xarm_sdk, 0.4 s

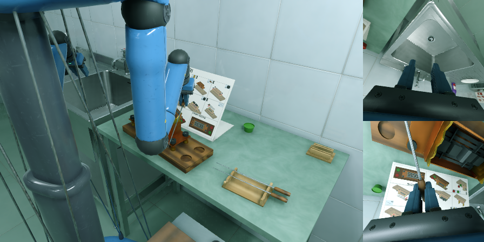R 411 -199 210, 36 3 -93, -11 99 -1, 12. L 418 316 275, 56 13 -82, -21 98 0, 36. Base. Camera -522 -521 704, 81 29 -51, 34 -94 0
right.set_servo_cartesian([411.0, -198.9, 209.8, -179.6, 21.1, -173.5])
right.set_gripper_position(112)
left.set_servo_cartesian([417.8, 316.0, 274.9, 179.8, 35.2, -167.8])
left.set_gripper_position(326)
base.move(0.0, 0.0, 0.0)

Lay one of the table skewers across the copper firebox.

right.set_servo_cartesian([427.7, -96.8, 209.9, -180.8, 20.1, -149.1])
right.set_gripper_position(0)
left.set_servo_cartesian([417.9, 316.2, 274.7, 179.9, 35.2, -167.7])
base.move(-0.1, 0.1, 0.0)
